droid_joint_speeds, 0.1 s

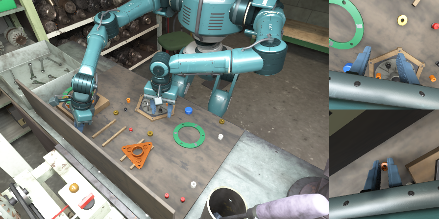R joints 81 19 -97 47 -109 66 -118, 677 -224 34, 32 -17 -93, -45 -89 1, 14. L joints 91 16 -100 86 -89 81 -97, 474 23 87, 0 0 -100, 23 -97 0, 51. Torso joints 370. Base. Camera 933 313 650, -60 -36 -71, -52 86 0

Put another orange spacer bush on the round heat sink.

[0.01, 0.02, 0.00, 0.05, -0.01, 0.01, 0.03, 1.00, 0.03, 0.09, 0.06, -0.59, 0.07, 0.08, -1.19, 0.50, 0.000, 0.000, 0.000, 0.00]
